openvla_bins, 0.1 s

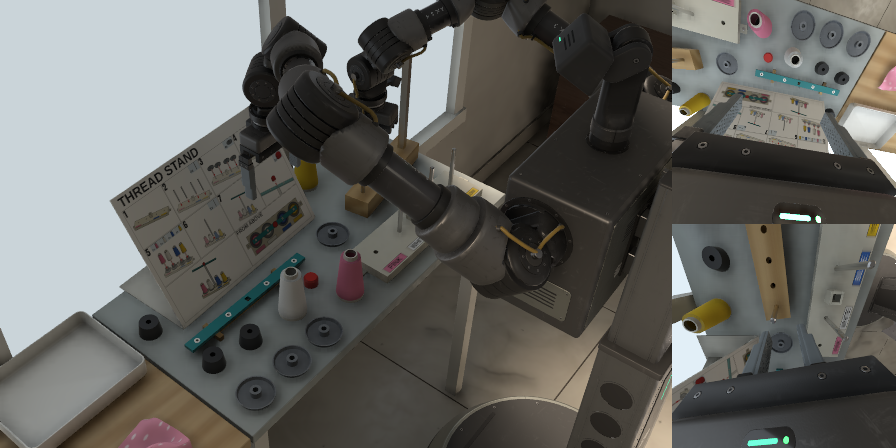R 72 -162 1841, 1 72 70, 91 28 -31, 36. L -115 -89 1557, 0 74 68, -63 53 -57, 110. Camera 1309, 0 -74 -68

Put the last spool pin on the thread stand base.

127 129 132 128 128 128 83 128 128 128 128 128 128 255
